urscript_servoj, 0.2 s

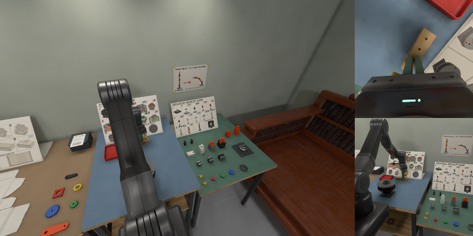R joints -5 59 68 0 53 60, 666 -18 45, -1 0 -100, 82 57 -1, 7. Torso joints 482. Base. Camera -85 -29 740, 76 -27 -58, -33 -94 0
servoj([-0.0787, 1.0328, 1.1814, -0.0048, 0.9315, 1.0493])
rq_move(239)
set_torso([0.482])
set_base([0.000, 0.000, 0.0000])

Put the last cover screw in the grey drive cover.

servoj([-0.0790, 1.0267, 1.1817, -0.0047, 0.9371, 1.0496])
rq_move(255)
